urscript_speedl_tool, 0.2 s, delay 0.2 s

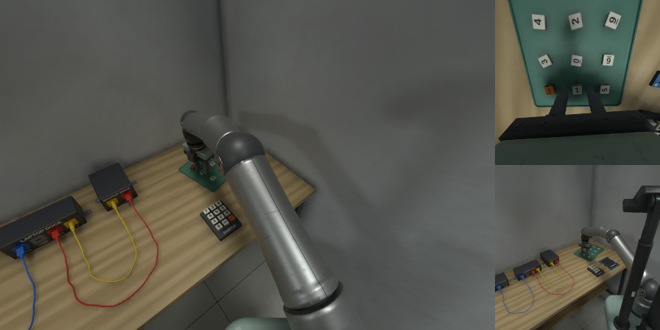R -181 651 630, 0 100 0, 84 0 -54, 37. Base. Head 0 45. Camera 682, 0 71 71, 100 0 0

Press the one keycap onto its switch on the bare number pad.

speedl(in_tool([0.000, 0.001, 0.002, 0.00, 0.00, 0.00]), a=5)
rq_move(170)
set_base([0.000, 0.000, 0.00])
set_head([0.00, 0.00])
